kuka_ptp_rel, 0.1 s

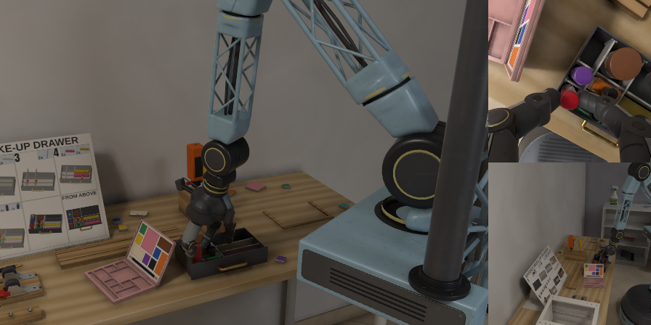R joints -13 36 -5 137 3 -10 92, 565 67 82, 30 0 -95, 9 -100 3, 18, tips 0 -22 176, 30 95 176, 0 19 178, -30 95 176. Torso joints 538. Base. Camera -289 972 782, 58 -73 -36, -78 -63 3

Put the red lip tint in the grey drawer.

PTP_REL {A1 -0.06, A2 0.12, A3 0.00, A4 -0.02, A5 0.04, A6 -0.10, A7 0.01}
GRIP(3.0)
SET_thumb({thumb_x 0.0, thumb_y -3.2, thumb_z 0.5})
SET_index({index_x 0.0, index_y -1.1, index_z 0.6})
SET_middle({middle_x 0.0, middle_y 3.8, middle_z 1.3})
